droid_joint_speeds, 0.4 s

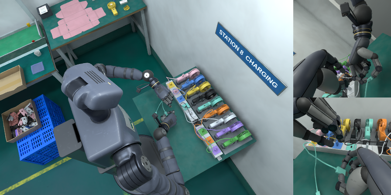R joints 20 29 -80 115 -17 -52 112, 343 71 76, 2 66 -75, 100 -4 0, 4, tips 17 33 106, 21 60 108, 7 45 63, -10 42 56, -22 42 51. L joints 0 47 -29 116 -78 42 98, 376 88 157, 25 -52 -82, -2 84 -54, 7, tips 15 -31 125, 16 -63 126, 6 -43 74, -10 -40 66, -22 -39 60. Torso joints 815. Base. Camera 164 -349 1224, 9 46 -88, 89 -44 -14

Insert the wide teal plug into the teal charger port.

[-0.11, 0.23, 0.26, -0.15, -0.19, 0.96, 0.36, 1.00, 0.004, 0.001, 0.000, 0.001, -0.001, -0.003, 0.000, 0.000, 0.000, 0.001, 0.003, -0.002, 0.000, 0.000, 0.000, 0.03, -0.07, -0.06, -0.06, -0.05, -0.01, -0.01, 0.92, 0.000, 0.000, 0.000, 0.000, 0.000, 0.000, 0.000, 0.000, 0.000, 0.000, 0.000, 0.000, 0.000, 0.000, 0.000, -0.001, 0.000, 0.000, 0.000]
